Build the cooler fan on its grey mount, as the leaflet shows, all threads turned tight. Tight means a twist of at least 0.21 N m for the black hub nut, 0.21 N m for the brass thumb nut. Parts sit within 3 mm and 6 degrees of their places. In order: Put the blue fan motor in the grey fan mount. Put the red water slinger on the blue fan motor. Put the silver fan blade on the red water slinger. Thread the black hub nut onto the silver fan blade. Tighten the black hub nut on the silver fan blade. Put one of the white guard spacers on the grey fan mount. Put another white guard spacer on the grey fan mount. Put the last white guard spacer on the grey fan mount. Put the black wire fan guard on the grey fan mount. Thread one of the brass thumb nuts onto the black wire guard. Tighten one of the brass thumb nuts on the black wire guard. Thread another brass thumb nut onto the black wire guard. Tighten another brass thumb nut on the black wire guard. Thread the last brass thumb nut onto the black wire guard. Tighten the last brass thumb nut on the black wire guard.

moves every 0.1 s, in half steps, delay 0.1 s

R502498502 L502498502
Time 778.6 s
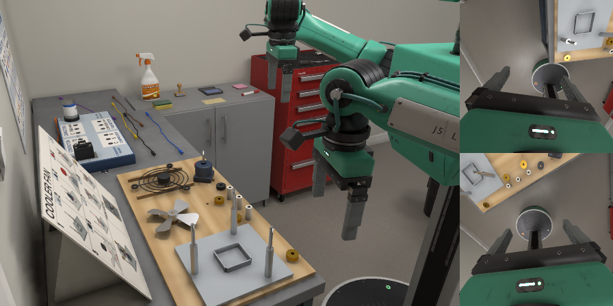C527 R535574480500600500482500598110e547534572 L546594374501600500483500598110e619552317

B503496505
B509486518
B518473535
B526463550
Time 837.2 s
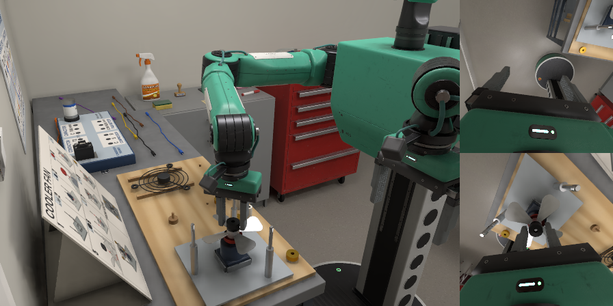C527 R506625407501600500402501520037e497563501 L573592368501600500455500589110e658557335

hold
R501498503500500500463
hold
hold
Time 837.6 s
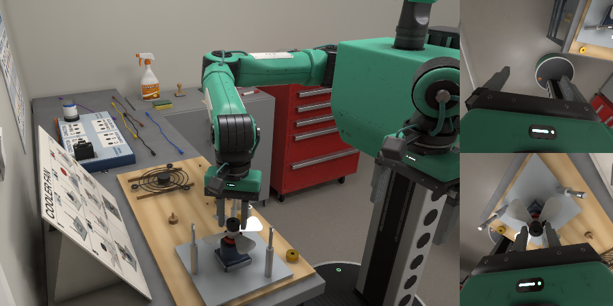C527 R506625407500600500401500517028e497563500 L573592368501600500455500589110e658557335

hold
R500498504500518500500
R500498504500560500500
R500498504500596500500
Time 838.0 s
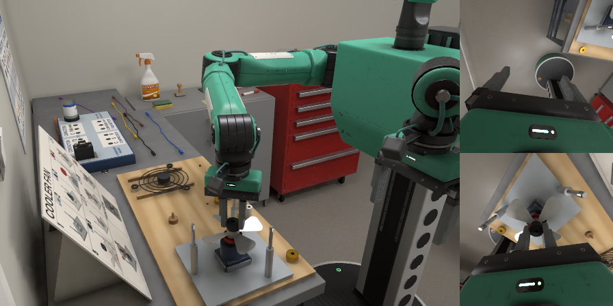C527 R506625407500600500406500535027e497562501 L573592368501600500455500589110e658557335

R501498503500612500500
R501498503500612500500e504488495
R501498503500612500500
R501498503500612500500
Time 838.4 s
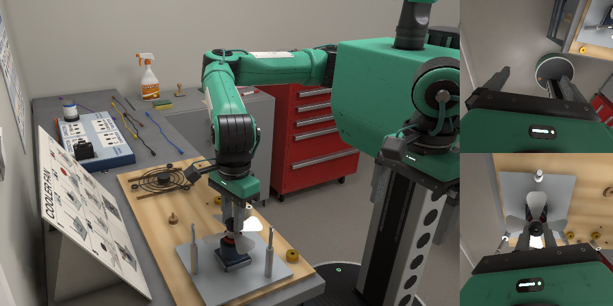C527 R506625407500600500452500588027e497560500 L573592368501600500455500589110e658557335

R501498503498614499500
R501498503498614499500
R501498503500612500500
R501498503500612500500
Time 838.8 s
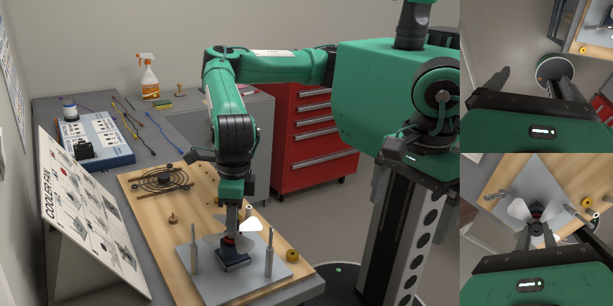C527 R506625407500600500541500591027e497559500 L573592368501600500455500589110e658557335

R501498503500612500500
R501498503500614500500e505486493
R501498503500612500500
R501498503500612500500
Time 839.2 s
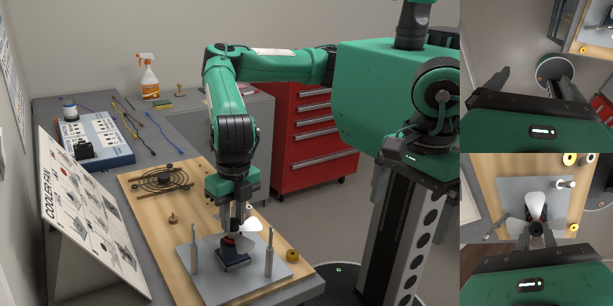C527 R506625407501600500591499541027e498556500 L573592368501600500455500589110e658557335

R501498503500614500500
R501498503500612500500
R501498503500612500500
R501498503500612500500
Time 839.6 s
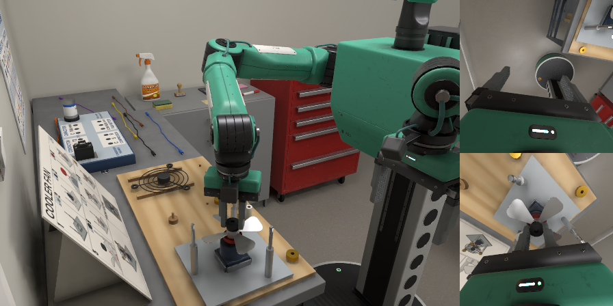C527 R506625407501600500588499453027e498554500 L573592368501600500455500589110e658557335

R501498503500614500500e507482492
R501498503500614500500
R501498503500614500500
R503498503500612500500
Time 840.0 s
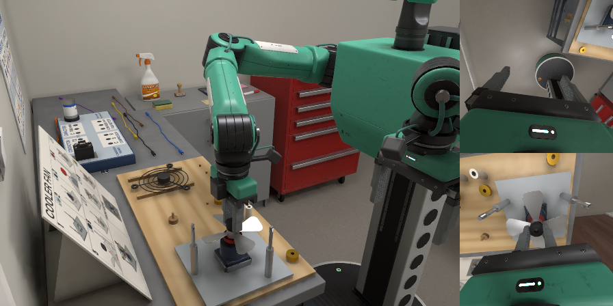C527 R506625407500600499524499403027e500550499 L573592368501600500455500589110e658557335

R503498503501612498500
R503498503501612498500
R503498503500612500500
R503498503502612501500
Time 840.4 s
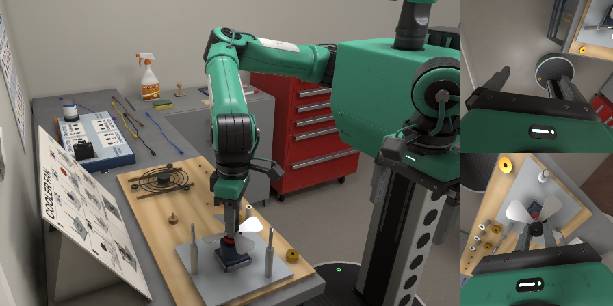C527 R506625407500600499455500411027e501546498 L573592368501600500455500589110e658557335

R501498503501612498500
R503498503501596498500e512482487
R503498503501554498500
R501498503502518501500
